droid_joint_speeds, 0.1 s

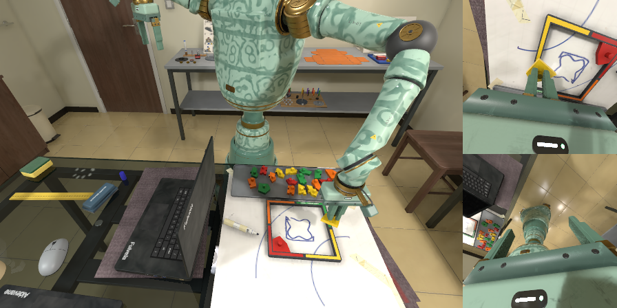R joints 121 39 -97 114 -103 110 -141, 386 -144 1207, 0 0 -100, 0 -100 0, 110. L joints 59 88 -105 85 106 -46 55, 258 594 832, 0 0 -100, 74 -68 1, 11. Torso joints 408. Base. Camera 734 708 1390, -49 -60 -63, -76 65 -3

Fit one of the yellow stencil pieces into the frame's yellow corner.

[0.00, 0.01, 0.00, 0.01, 0.00, 0.00, 0.01, 0.00, -0.07, -0.72, 0.10, -1.18, 0.62, -0.15, 0.84, 0.94, 0.000, 0.000, 0.000, 0.00]
